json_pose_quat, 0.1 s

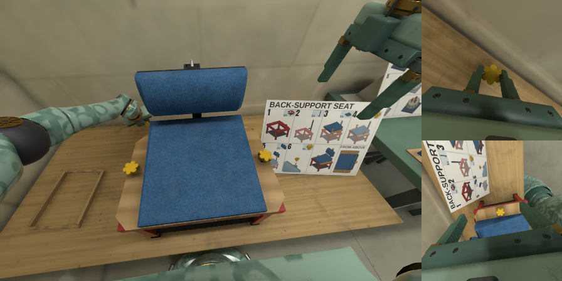R 392 -293 410, 2 1 -100, -100 -1 -2, 110. L 737 274 60, 52 9 -85, 37 -92 13, 35. Base. Camera 175 -8 568, 62 -7 -78, -11 -99 0
{"right": {"position": [0.392, -0.293, 0.410], "rotation": [0.010, -0.710, 0.704, -0.002], "gripper": 0.110}, "left": {"position": [0.737, 0.274, 0.060], "rotation": [0.012, 0.940, 0.199, 0.275], "gripper": 0.035}, "base": [0.000, 0.000, 0.000]}

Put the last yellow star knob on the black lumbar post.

{"right": {"rotation": [0.011, -0.710, 0.704, -0.001]}, "left": {"position": [0.734, 0.272, 0.082], "rotation": [0.066, 0.911, 0.324, 0.246], "gripper": 0.025}}
